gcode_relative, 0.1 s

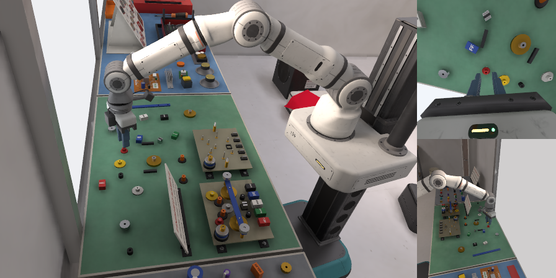R 735 -154 48, -1 0 -100, -21 98 0, 25. Base. Camera 852 659 730, -35 -69 -63, -92 37 10

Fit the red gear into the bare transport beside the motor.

G91 G1 X-0.3 Y-0.7 Z-2.1
